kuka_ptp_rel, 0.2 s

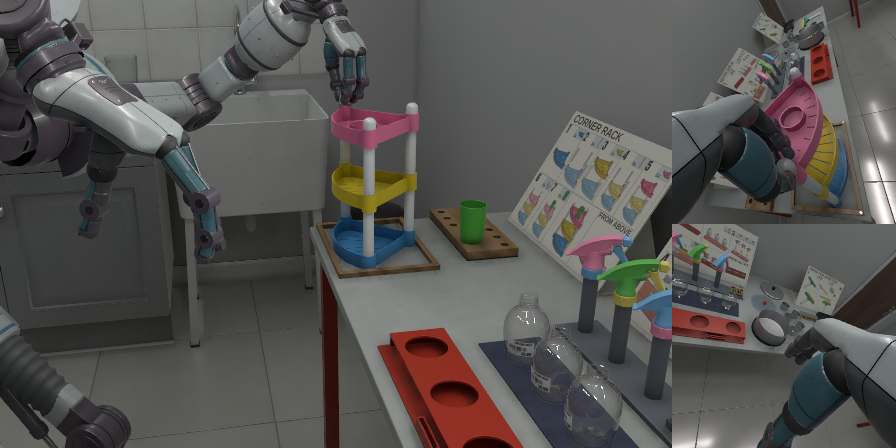R joints 106 65 -33 125 -105 105 -132, 614 -322 358, 0 0 -100, 100 0 0, 119, tips 21 -14 152, 30 130 154, 6 130 155. L joints 10 77 63 104 105 -96 -25, 503 619 324, 0 0 -100, -81 58 0, 15, tips 22 -39 153, 33 -74 154, 9 -74 154. Torso joints 321. Base. Camera 1031 -910 624, -32 88 -35, 94 34 -1

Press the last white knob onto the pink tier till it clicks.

R: PTP_REL {A1 0.01, A2 -0.05, A3 -0.03, A4 -0.03, A5 -0.04, A6 0.02, A7 0.00}
L: PTP_REL {A1 -0.10, A2 -0.38, A3 -0.27, A4 0.22, A5 -0.25, A6 0.26, A7 -0.19}
L: GRIP(0.5)
